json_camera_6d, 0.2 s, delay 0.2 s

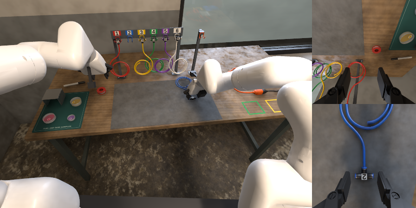R 217 -52 957, -9 41 91, 97 -18 17, 54. L -261 -135 765, 1 32 95, -100 8 -2, 54. Camera 704, 0 -68 -73
{"right": {"position": [0.217, -0.052, 0.957], "rotation": [-0.230, -0.896, 0.381, 0.969, -0.176, 0.172], "gripper": 0.054}, "left": {"position": [-0.261, -0.135, 0.765], "rotation": [0.080, 0.943, -0.324, -0.997, 0.078, -0.018], "gripper": 0.054}}

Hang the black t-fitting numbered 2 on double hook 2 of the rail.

{"right": {"position": [0.217, -0.047, 0.967], "rotation": [-0.226, -0.897, 0.380, 0.970, -0.174, 0.168], "gripper": 0.054}, "left": {"position": [-0.261, -0.135, 0.765], "rotation": [0.080, 0.943, -0.324, -0.997, 0.078, -0.018], "gripper": 0.054}}
